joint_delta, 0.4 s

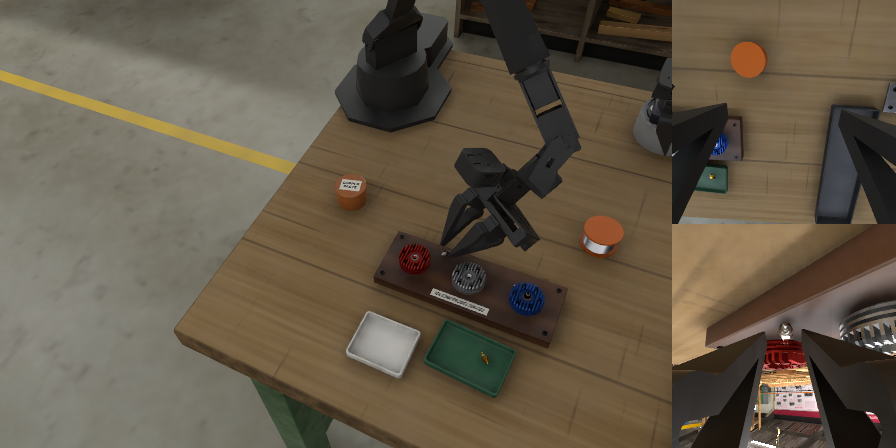R joints 58 24 110 -52 69 130, 379 -236 887, 56 -50 -67, 66 75 -1, 21. L joints 62 36 38 4 107 63, 285 11 1069, -6 -3 -100, 1 100 -3, 66. Camera 853 -95 1557, -52 -36 -78, -46 88 -10

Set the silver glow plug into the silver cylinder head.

R531544489438562566500
